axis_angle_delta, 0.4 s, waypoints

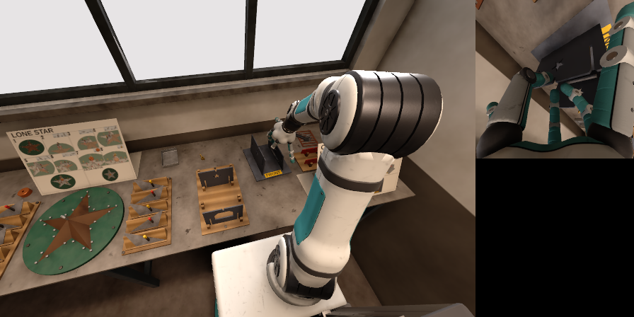R 571 -156 151, 39 3 -92, -7 100 0, 22, tips 0 -18 146, 111 -36 131, 11 15 146, -11 15 146, -112 -37 130. Base. Camera 17 168 750, 63 -15 -76, -23 -97 0

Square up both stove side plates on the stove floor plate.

position: 0.4 0.0 -2.3; rotation: -0.20 -0.89 -0.41 0.1; gripper: 1.3; thumb: 0.0 0.0 0.0; index: 0.2 -0.1 -0.2; middle: 0.0 0.0 0.1; ring: 0.1 0.0 0.1; little: 0.0 0.0 -0.1
base: 0.0 0.0 0.0
